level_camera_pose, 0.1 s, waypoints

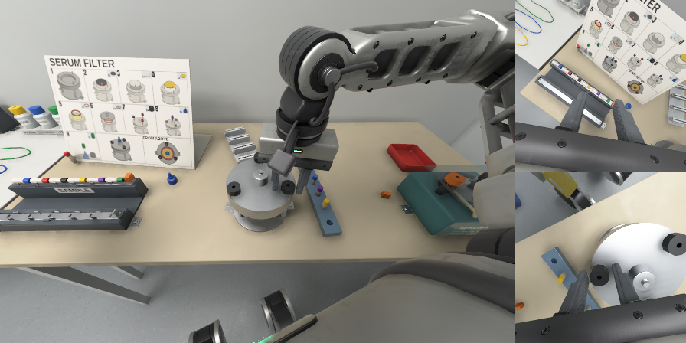R 60 262 216, 0 100 0, -98 0 17, 36. L -378 68 221, -23 82 52, 91 -1 42, 40. Base. Head -22 46. Camera 384, 0 72 70, 100 0 0
R515565304500600500402500517036 L405517305477582552591499542040 B500500500 E500500

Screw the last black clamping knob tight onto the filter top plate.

R515566304501600500406501467036 E501500
